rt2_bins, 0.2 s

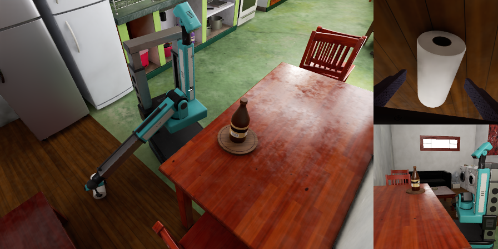R -18 -793 100, -50 -1 -86, -11 -99 8, 128. Camera 1172 -548 1711, -61 34 -72, 53 85 -5

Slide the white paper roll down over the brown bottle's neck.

0 116 127 107 128 128 128 0
